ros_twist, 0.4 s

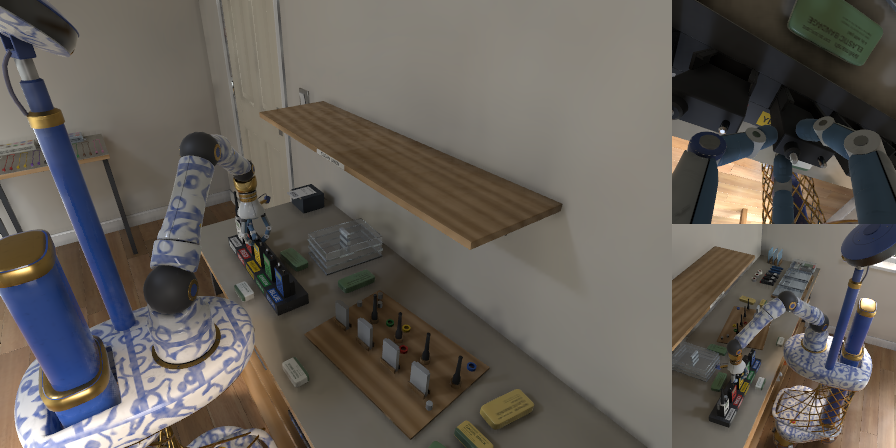R 389 388 130, 0 -14 -99, -1 -99 14, 24, tips 0 -15 144, 20 10 146, -20 10 146. Base. Camera 14 -806 915, 43 74 -51, 86 -52 -2

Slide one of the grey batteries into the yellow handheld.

twist: {linear: {x: 0.009, y: -0.040, z: 0.107}, angular: {x: 0.03, y: 0.03, z: 0.21}}
gripper: {position: 0.030}
thumb: {thumb_x: 0.000, thumb_y: -0.018, thumb_z: 0.005}
index: {index_x: 0.001, index_y: 0.004, index_z: 0.001}
middle: {middle_x: 0.002, middle_y: 0.002, middle_z: 0.001}
cmd_vel: {linear: {x: 0.000, y: 0.000}, angular: {z: 0.000}}
